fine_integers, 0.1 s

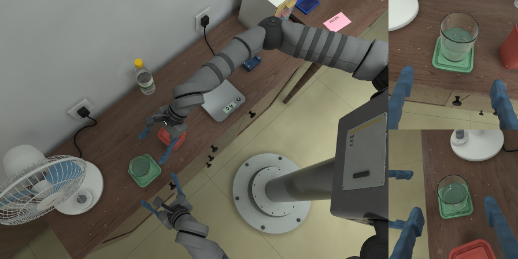R 679 86 175, 38 54 -75, 82 -57 0, 99. L 626 214 95, 60 -38 -71, -54 -84 0, 124. Camera 491 239 1007, 8 -29 -95, -97 -26 0
67865,8638,17518,-23708,-12324,-8905,9914,62566,21352,9477,26073,-7704,10822,12399

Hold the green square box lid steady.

done
